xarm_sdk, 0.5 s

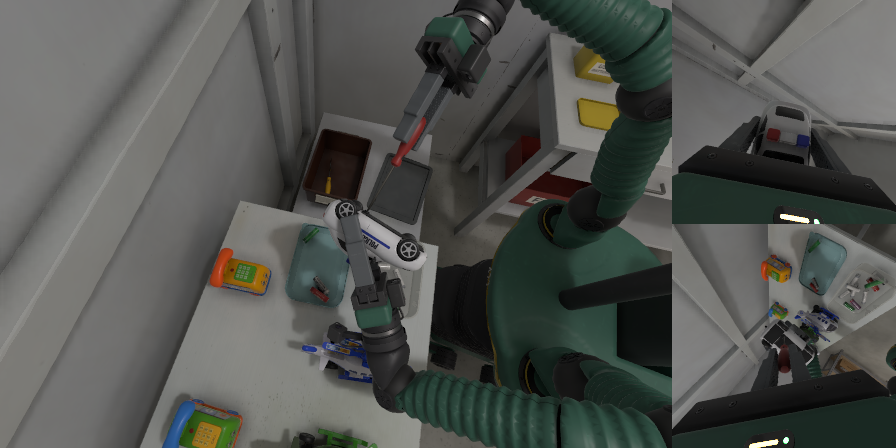R 537 5 378, 17 84 -52, -61 -33 -72, 19. L 568 136 315, 56 -73 39, 7 51 86, 79. Base. Camera 549 323 734, 10 -38 -92, -93 -36 5
right.set_servo_cartesian([537.2, 5.1, 377.8, -125.6, 26.9, -29.4])
right.set_gripper_position(147)
left.set_servo_cartesian([567.5, 135.7, 314.6, 65.3, 19.6, 28.9])
left.set_gripper_position(608)
base.move(0.0, 0.0, 0.0)

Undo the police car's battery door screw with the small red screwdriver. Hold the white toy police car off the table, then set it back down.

right.set_servo_cartesian([535.2, -2.0, 382.9, -127.4, 31.4, -33.4])
right.set_gripper_position(3)
left.set_servo_cartesian([566.7, 132.2, 316.5, 65.1, 19.6, 28.4])
left.set_gripper_position(533)
base.move(0.0, -0.1, 0.0)
